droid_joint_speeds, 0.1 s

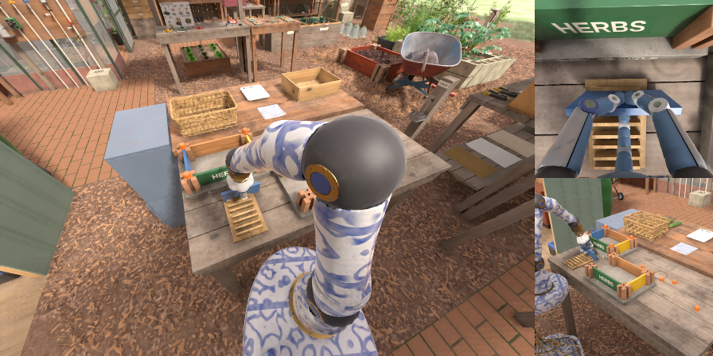R joints -30 10 4 124 -16 26 149, 444 222 74, 35 11 -93, -19 -96 -19, 7, tips 0 -6 146, 6 4 146, -18 11 147. Torso joints 482. Base. Camera 17 146 642, 64 -5 -77, -7 -100 0

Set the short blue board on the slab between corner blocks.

[0.03, -0.11, 0.03, -0.02, 0.08, 0.12, -0.08, 1.00, 0.000, 0.000, 0.000, 0.010, 0.004, 0.007, -0.007, 0.010, 0.009, 0.001, 0.000, 0.000, 0.00]
